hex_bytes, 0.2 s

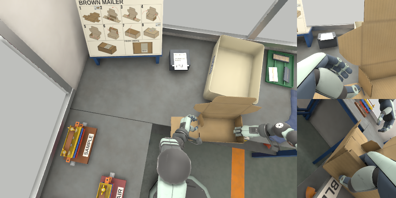R 494 980 135, -5 100 0, -99 -5 13, 4, tips 13 40 102, 17 55 105, 4 59 104, -10 58 102. L 233 890 180, 71 70 10, 13 1 -99, 26, tips 13 -20 104, 18 -58 105, 4 -58 105, -11 -59 102. Base. Camera 1827, 0 94 33, 100 0 0

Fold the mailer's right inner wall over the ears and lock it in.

8047FA7FF800800800FFC80080080080080080080080080080080080088389A7AA85A7A47B1AE0800800800800800800800800800800800800801801802
